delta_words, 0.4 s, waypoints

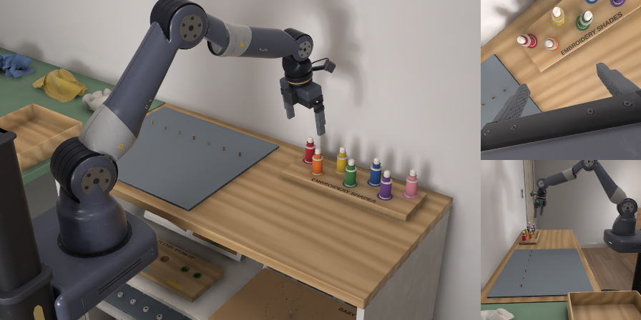R 148 802 1553, 15 98 11, 59 0 -81, 109. Base. Camera 1009, -1 51 86, 100 3 0

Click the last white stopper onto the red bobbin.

R left 1 down 1 near 2 tipaway 0 open 1 B500500500
